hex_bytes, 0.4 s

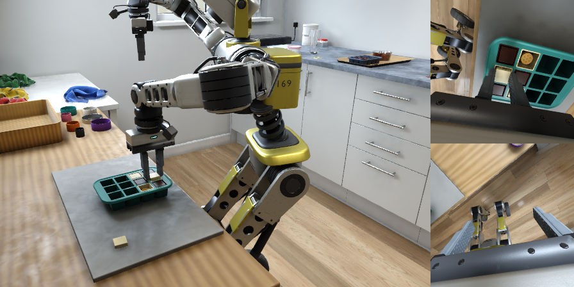R -255 183 1263, 0 100 0, -16 0 99, 110. L -163 422 831, 0 100 0, -85 0 -52, 26. Base. Camera 480, 0 38 93, 100 1 0

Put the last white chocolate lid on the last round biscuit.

8008008008008008000008218177D980280180DA0B800800800
